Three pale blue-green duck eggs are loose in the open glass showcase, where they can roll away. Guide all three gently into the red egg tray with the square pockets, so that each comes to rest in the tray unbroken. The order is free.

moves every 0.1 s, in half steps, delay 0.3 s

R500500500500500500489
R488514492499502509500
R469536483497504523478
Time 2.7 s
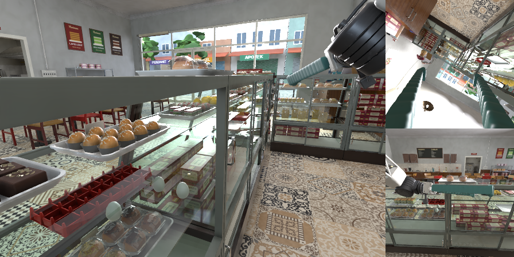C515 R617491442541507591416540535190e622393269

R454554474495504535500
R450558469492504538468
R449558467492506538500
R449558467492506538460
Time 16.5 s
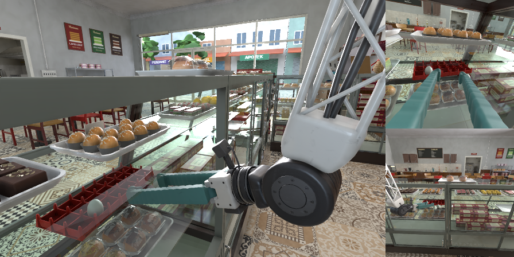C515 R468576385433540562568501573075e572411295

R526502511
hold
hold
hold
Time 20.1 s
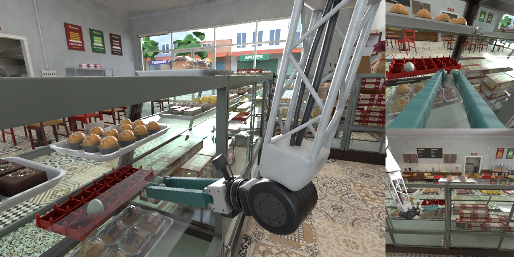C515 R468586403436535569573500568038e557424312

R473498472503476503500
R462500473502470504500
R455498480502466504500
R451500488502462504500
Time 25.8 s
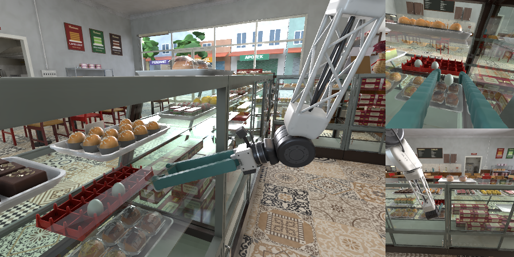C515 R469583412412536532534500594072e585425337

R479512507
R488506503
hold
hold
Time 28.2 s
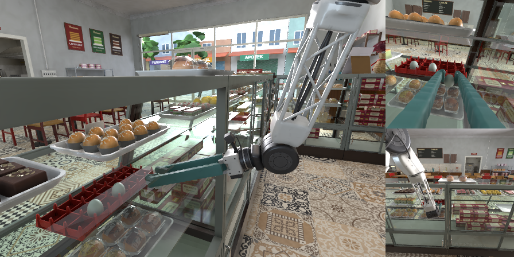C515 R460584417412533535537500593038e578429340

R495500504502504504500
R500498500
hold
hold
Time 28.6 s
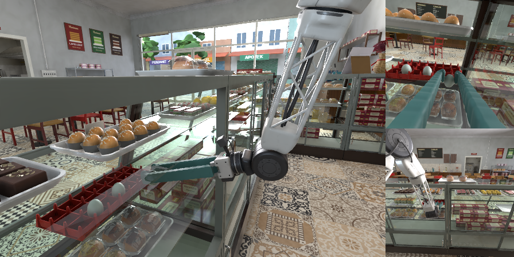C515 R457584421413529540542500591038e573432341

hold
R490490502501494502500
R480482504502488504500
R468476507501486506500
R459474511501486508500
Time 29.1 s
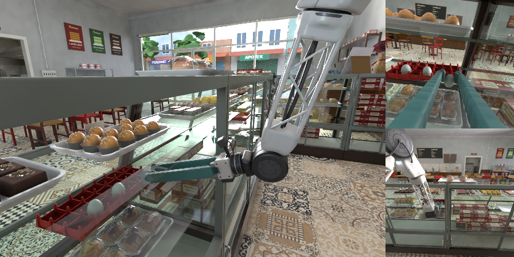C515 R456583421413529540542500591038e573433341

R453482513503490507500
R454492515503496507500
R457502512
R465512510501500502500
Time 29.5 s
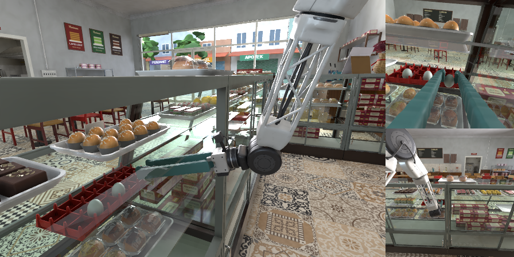C515 R449578423408525531533500595038e573435345

R475520508498500496500
R487522505497500493500
R494520502499502492500
R498516501499502494510
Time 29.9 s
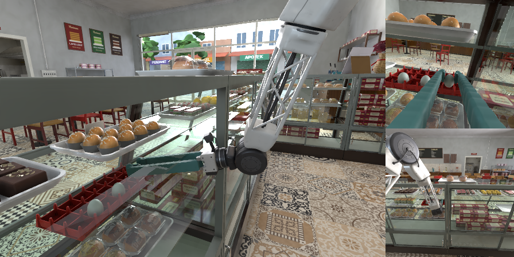C515 R441580426407523530531500595038e569440348

hold
R500502500499500498500
hold
hold
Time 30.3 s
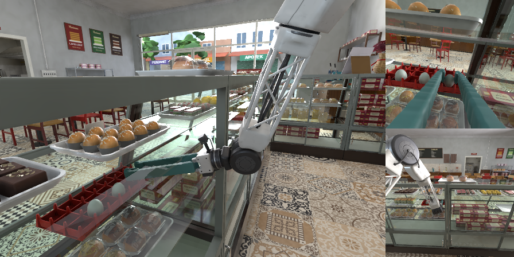C515 R439584426409527531532500595038e568440347

hold
hold
hold
hold
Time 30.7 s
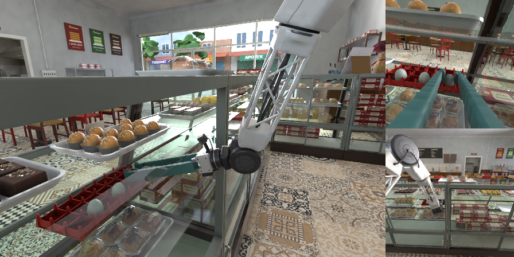C515 R439584426409528530532500595041e568439347

hold
R517490493502500504507
R535480485502500506517
R555476476502500506500
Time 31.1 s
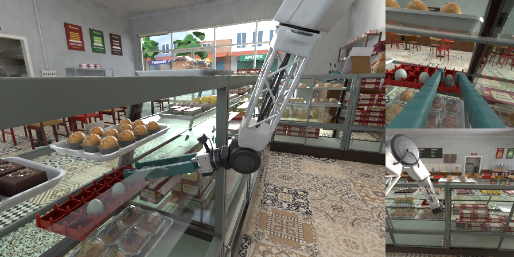C515 R439584426409528531532500595048e568439347

R567482469502500504527
R583486465500500500500
R589488460498498496500
R593486458497498493500
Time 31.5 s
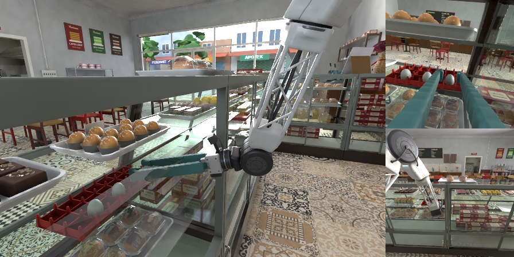C515 R450580421408524532533500595062e573436346

R592486456496498491500
R592480456496498491500
R590480457495498489500
R592478456497498488500
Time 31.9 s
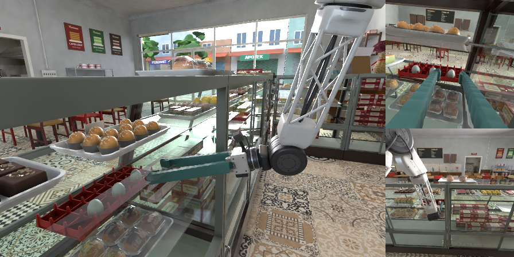C515 R469577412409528531533500595075e586427340

R592478456497498488500
R593482458495498489500
R591482459495498489500
R584484462495498489500
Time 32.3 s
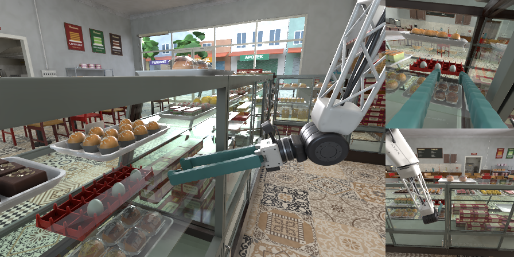C515 R489572403411534531532499595075e600416329

R572486465495498489500
R560490472496500491500
R548490480497500493500
R525496487
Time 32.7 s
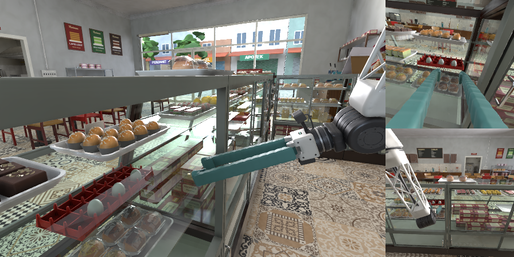C515 R506569395414541529532500595075e613407317

R509498496
hold
hold
hold
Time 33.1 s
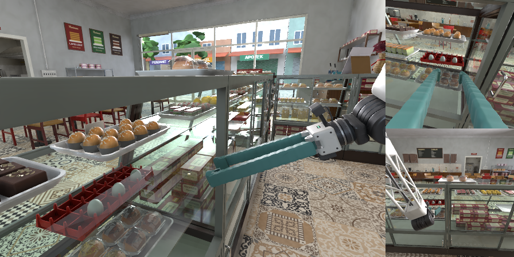C515 R513568392415544529532500595075e618404311

hold
hold
hold
hold
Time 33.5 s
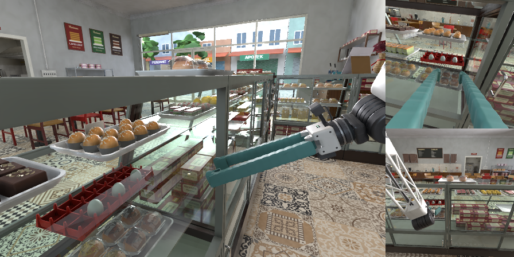C515 R513568392415544529532500595075e618404311

hold
hold
hold
hold
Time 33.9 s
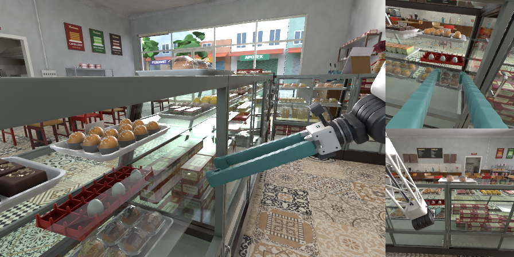C515 R513568392415544529532500595075e618404311

done
